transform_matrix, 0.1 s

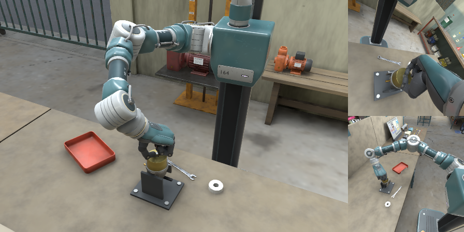R 573 -92 135, 0 0 -100, -77 64 0, 0, tips 18 35 106, 19 56 108, 6 44 69, -10 41 62, -22 40 56. Camera 1126 169 686, -77 -30 -56, -37 93 1
matrix: -0.641 -0.767 -0.004 0.573 -0.767 0.641 0.001 -0.092 0.002 0.004 -1.000 0.135; gripper: 0.000; thumb: 0.018 0.035 0.106; index: 0.019 0.056 0.108; middle: 0.006 0.044 0.069; ring: -0.010 0.041 0.062; little: -0.022 0.040 0.056

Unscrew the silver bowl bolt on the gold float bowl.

matrix: -0.172 -0.985 -0.005 0.571 -0.985 0.172 0.000 -0.092 0.001 0.005 -1.000 0.133; thumb: 0.019 0.045 0.101; index: 0.020 0.045 0.102; middle: 0.006 0.044 0.068; ring: -0.010 0.041 0.061; little: -0.021 0.040 0.055
